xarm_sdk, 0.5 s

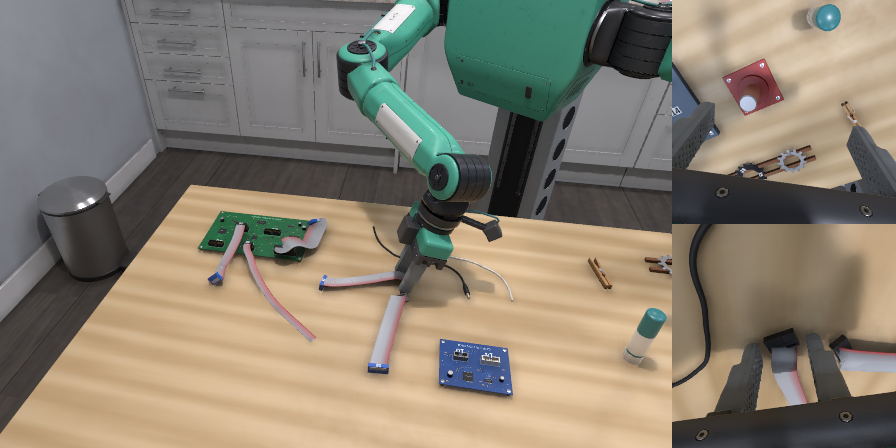R 658 152 15, 23 -22 -95, 68 73 0, 37. L 464 523 188, 0 0 -100, 0 -100 0, 110. Camera 1176 503 603, -56 -56 -61, -70 71 -1
right.set_servo_cartesian([657.9, 152.0, 14.9, -179.8, 18.3, 137.3])
right.set_gripper_position(287)
left.set_servo_cartesian([463.9, 523.0, 187.8, 179.9, 0.1, 0.0])
left.set_gripper_position(850)

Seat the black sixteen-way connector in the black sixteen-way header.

right.set_servo_cartesian([660.9, 148.9, 22.2, -179.6, -7.7, 137.2])
left.set_servo_cartesian([463.9, 522.7, 187.9, 179.9, 0.2, 0.0])
